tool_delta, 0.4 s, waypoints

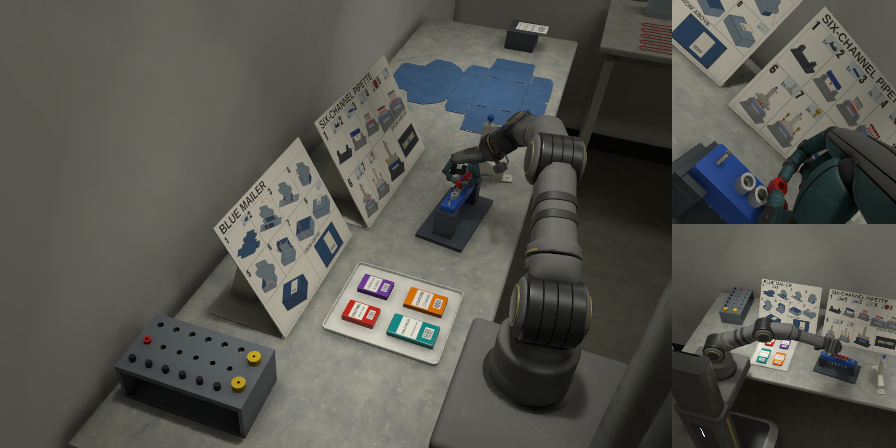R 305 865 1224, -6 100 2, -86 -6 50, 4, tips 16 27 90, 17 48 91, 5 37 53. Base. Camera 991, 1 63 78, 100 -2 0

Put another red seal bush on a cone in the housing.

R500499503509499500496t501506498i500493496m500500500
